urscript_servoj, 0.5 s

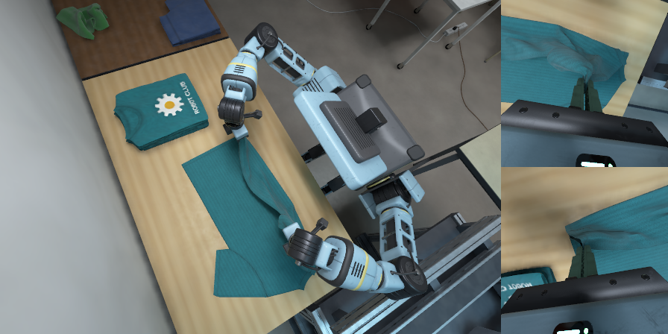R joints -14 139 63 97 127 -95 49, 489 -233 139, -21 0 -98, 0 100 0, 2. L joints 160 36 -101 84 125 -109 51, 513 218 205, -20 0 -98, -1 100 0, 5. Torso joints 247. Base. Camera 742 130 1005, -25 -24 -94, -88 45 12
servoj([-0.2525, 2.4330, 1.1016, 1.6984, 2.2220, -1.6580, 0.8573]) # right
rq_move(251) # right
servoj([2.7901, 0.6201, -1.7698, 1.4618, 2.1799, -1.9022, 0.8863]) # left
rq_move(244) # left
set_torso([0.247])
set_base([0.000, 0.000, 0.0000])

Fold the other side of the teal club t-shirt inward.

servoj([-0.1957, 2.3763, 1.1013, 1.7535, 2.2534, -1.7060, 0.8688]) # right
rq_move(255) # right
servoj([2.8410, 0.6596, -1.7357, 1.5321, 2.2418, -1.9487, 0.9593]) # left
rq_move(241) # left
set_base([0.000, 0.000, 0.0002])
